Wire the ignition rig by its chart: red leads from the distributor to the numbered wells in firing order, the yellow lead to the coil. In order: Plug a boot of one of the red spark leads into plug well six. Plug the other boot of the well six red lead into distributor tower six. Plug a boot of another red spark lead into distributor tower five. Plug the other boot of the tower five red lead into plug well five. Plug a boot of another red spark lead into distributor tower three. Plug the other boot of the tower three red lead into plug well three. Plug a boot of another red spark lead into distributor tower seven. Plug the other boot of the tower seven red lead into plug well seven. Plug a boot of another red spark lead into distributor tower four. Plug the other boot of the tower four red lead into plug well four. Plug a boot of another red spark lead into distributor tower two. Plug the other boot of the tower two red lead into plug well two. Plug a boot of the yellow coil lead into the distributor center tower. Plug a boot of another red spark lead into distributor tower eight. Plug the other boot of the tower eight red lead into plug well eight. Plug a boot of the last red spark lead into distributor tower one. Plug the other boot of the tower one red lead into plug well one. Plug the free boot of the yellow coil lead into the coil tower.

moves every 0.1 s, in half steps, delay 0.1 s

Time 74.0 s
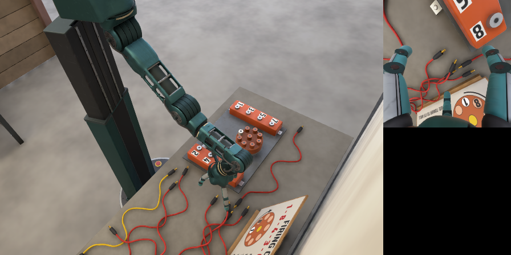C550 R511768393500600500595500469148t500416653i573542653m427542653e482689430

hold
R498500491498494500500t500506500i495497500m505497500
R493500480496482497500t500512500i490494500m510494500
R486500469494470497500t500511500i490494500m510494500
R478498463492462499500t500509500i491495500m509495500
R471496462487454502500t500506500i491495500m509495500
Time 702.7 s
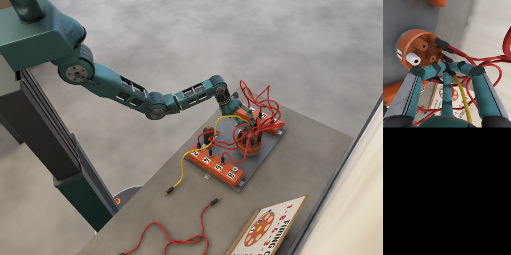C550 R545750458566562458534426443012t500487652i513508651m487508652e450705452

hold
hold
hold
hold
hold
hold
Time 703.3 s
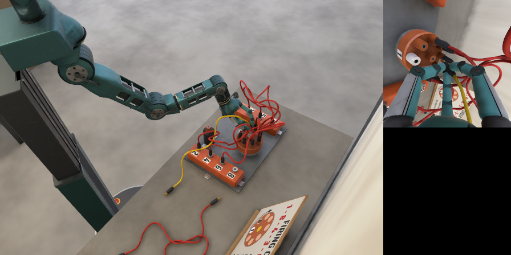C550 R545750458566562458534426443012t500487652i513508651m487508652e450705452

hold
hold
hold
hold
hold
hold
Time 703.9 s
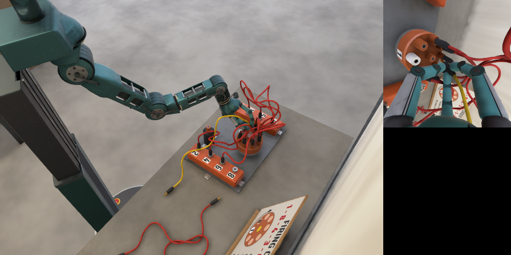C550 R545750458566562458534426443012t500487652i513508651m487508652e450705452

hold
hold
hold
hold
hold
hold
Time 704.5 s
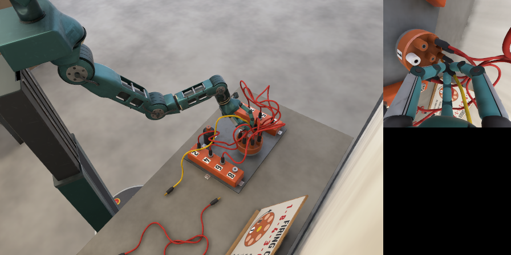C550 R545750458566562458534426443012t500487652i513508651m487508652e450705452

hold
hold
hold
hold
hold
hold
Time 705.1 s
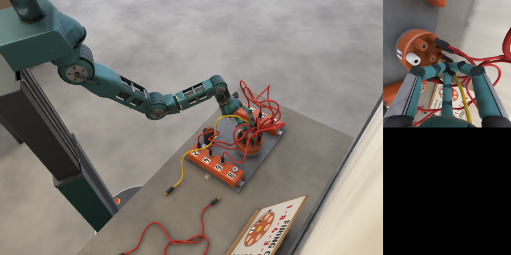C550 R545750458566562458534426443012t500487652i513508651m487508652e450705452

hold
hold
hold
hold
hold
hold
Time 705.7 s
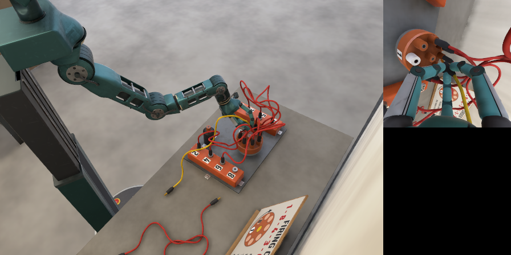C550 R545750458566562458534426443012t500487652i513508651m487508652e450705452

hold
hold
hold
hold
hold
hold
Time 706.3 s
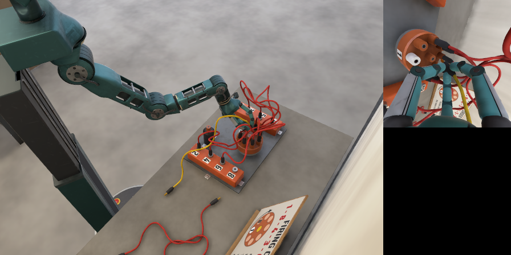C550 R545750458566562458534426443012t500487652i513508651m487508652e450705452

hold
hold
hold
hold
hold
hold
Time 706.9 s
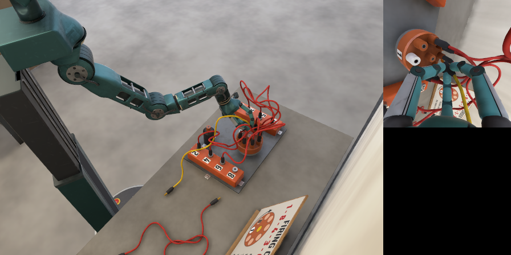C550 R545750458566562458534426443012t500487652i513508651m487508651e450705452

hold
hold
hold
hold
hold
hold
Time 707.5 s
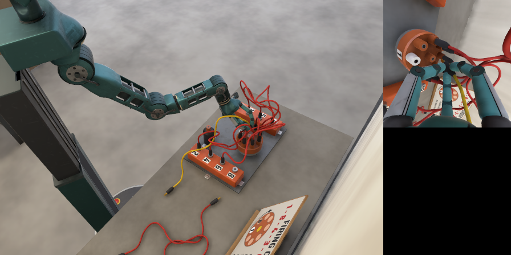C550 R545750458566562458534426443012t500487652i513508651m487508651e450705452

hold
R505500495499494506500
R505500493497488514500
R508498491496484522500
R508498491495482526500
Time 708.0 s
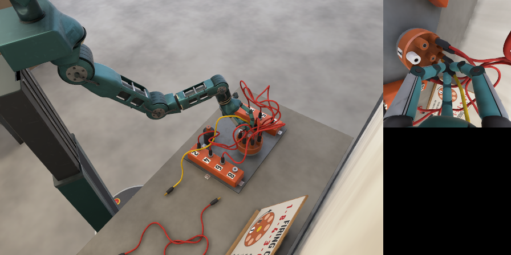C550 R545750458565565460539427445012t500487652i513508651m487507651e452704452

R505498493496482524500
R501500496496486520500
R500498498497490514500
R500498500499494508500
R500498500499498504500
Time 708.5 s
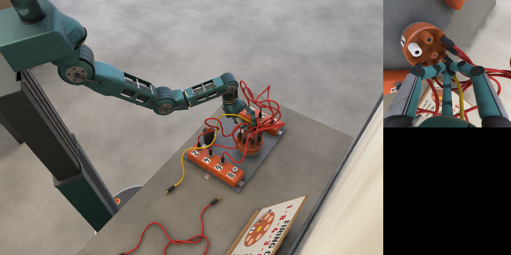C550 R546750456557574465559433454012t500487652i513508651m487508651e460698451

hold
hold
hold
hold
hold
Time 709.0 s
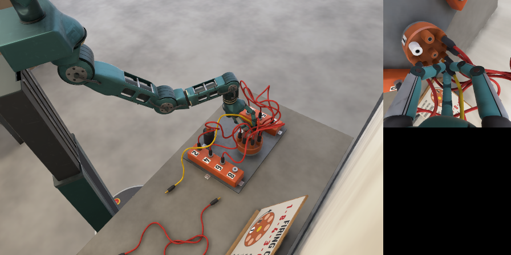C550 R546750456556575466560434455012t500487652i513508651m487508651e460697451

hold
hold
R498506502501498506500
R495512503502496511500
R495514503502496513500
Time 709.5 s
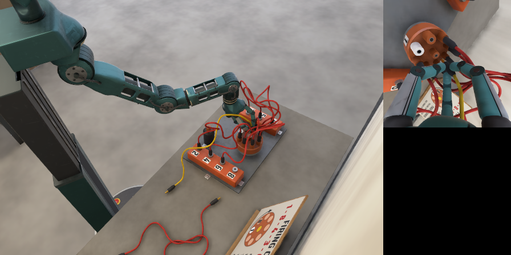C550 R546750456555577466562436455012t500487652i513508651m487508651e461696452

R497514504502496511500
R498512502500496508500
R500508500501498504500
R500508500
R500510500
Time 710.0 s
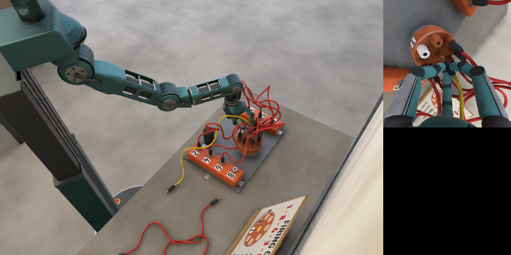C550 R545754457550581469568441456012t500487652i513508651m487508651e464693452

R500510500
R500510500
R498512500
R498512500
R500512500500500500500
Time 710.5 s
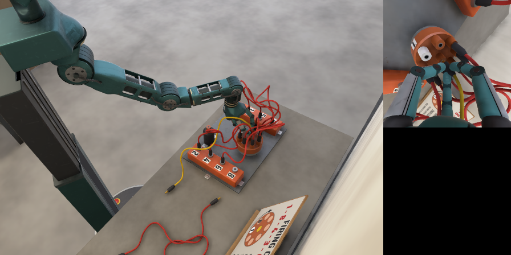C550 R545756457550581469567441456012t500487652i513508651m487508651e464693452

R500512500
hold
hold
hold
hold
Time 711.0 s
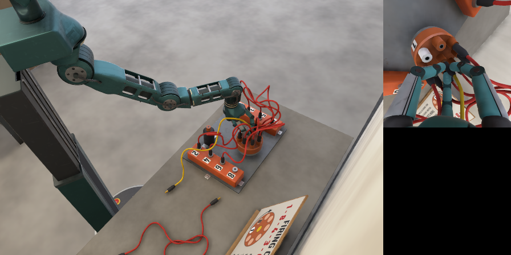C550 R545757457551580469567441456012t500487652i513508651m487508651e464693452

hold
hold
hold
Rt500495500i503502501m497502501
Rt500492500i506504501m494503501
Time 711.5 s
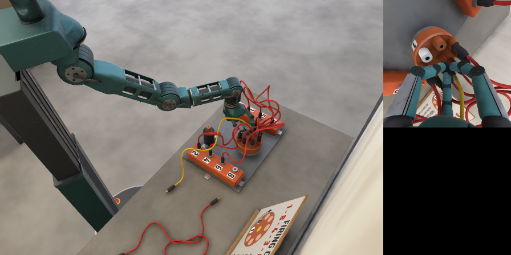C550 R545757457550580469567441456013t500487652i513508651m487508652e464693452

R502498500i507504501m494504501
R504490499498498500500i505503501m495503501
R505484497i501501500
R505484497i499499500
R503488496
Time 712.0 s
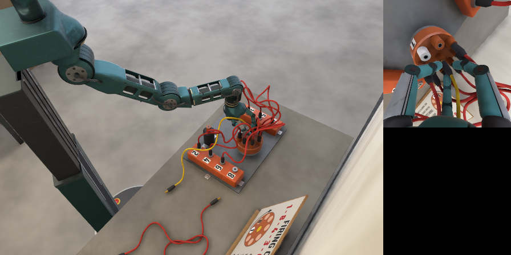C550 R546756457551580469568440457027t500479652i519511652m481511653e464693452

hold
Rm499501500
hold
R500498498500498502500
hold
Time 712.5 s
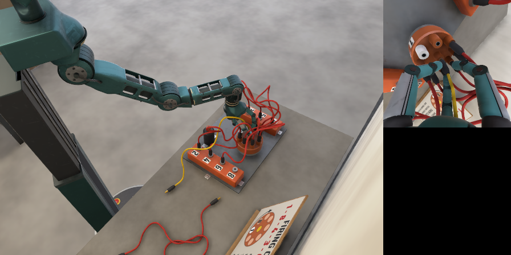C550 R546755456551580469568440457026t500479652i518510652m481511652e465692452

R500498500500500500500m499500500
hold
Rm499500501
hold
hold
